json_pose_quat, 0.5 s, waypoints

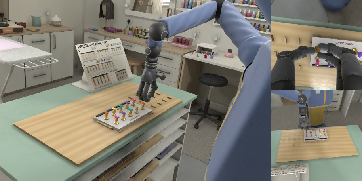R 587 -315 886, 0 -1 -100, 9 100 -1, 5, tips 0 -15 159, 15 13 160, -15 12 160. Base. Camera 87 861 1443, 41 -83 -37, -88 -47 9
{"arm": {"position": [0.587, -0.315, 0.886], "rotation": [0.000, -0.047, -0.999, 0.004], "gripper": 0.005, "thumb": [0.000, -0.015, 0.159], "index": [0.015, 0.013, 0.160], "middle": [-0.015, 0.012, 0.160]}, "base": [0.000, 0.000, 0.000]}

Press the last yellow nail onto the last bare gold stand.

{"arm": {"position": [0.612, -0.251, 0.870], "rotation": [0.002, -0.047, -0.999, 0.000], "gripper": 0.001, "thumb": [0.000, -0.013, 0.158], "index": [0.015, 0.011, 0.159], "middle": [-0.015, 0.010, 0.159]}, "base": [0.000, 0.000, -0.001]}
